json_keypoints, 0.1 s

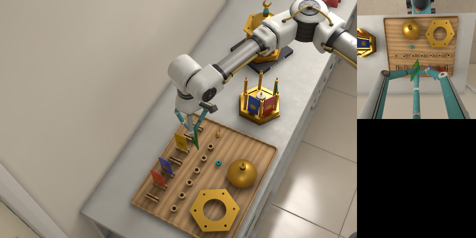R 615 -126 1089, -1 -1 -100, 60 80 -1, 0, tips 0 -10 199, 4 3 199, -5 3 199. Base. Camera 268 535 2274, 28 -48 -83, -91 -40 -8
{"arm": {"points": [616.2, -125.3, 1209.0, 608.9, -134.1, 1089.1, 621.1, -117.8, 1088.9], "thumb": [0.0, -9.5, 199.0], "index": [3.9, 2.9, 199.3], "middle": [-4.7, 2.7, 199.0]}, "base": [0.0, 0.0, 0.000]}

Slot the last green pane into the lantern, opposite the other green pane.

{"arm": {"points": [596.1, -191.2, 1194.7, 586.0, -200.0, 1074.9, 601.9, -184.4, 1074.5], "thumb": [0.0, 0.3, 195.6], "index": [-9.9, -5.1, 192.7], "middle": [8.3, -5.3, 193.1]}, "base": [0.1, -0.1, 0.000]}
